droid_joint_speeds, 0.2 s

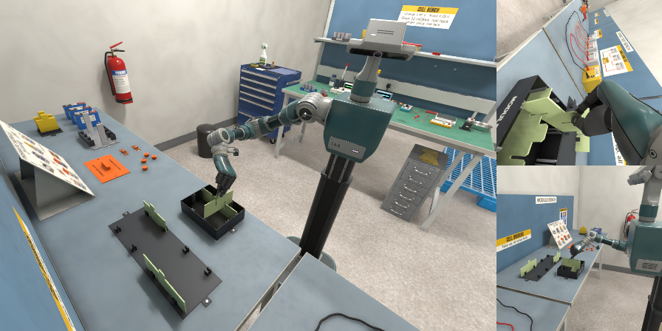R joints -15 52 21 113 96 -61 -87, 457 -307 138, 57 7 -82, 18 96 21, 0, tips 15 39 124, 17 51 125, 7 45 62, -10 43 56, -22 42 51. Torso joints 766. Base. Camera 962 123 720, -70 -44 -56, -58 81 8

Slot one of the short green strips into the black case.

[0.04, -0.01, -0.05, -0.05, 0.03, -0.01, -0.01, 1.00, 0.000, 0.000, 0.000, 0.000, 0.000, 0.000, 0.000, 0.000, 0.000, 0.000, 0.000, 0.000, 0.000, 0.000, 0.000, 0.000, 0.000, 0.000, 0.00]
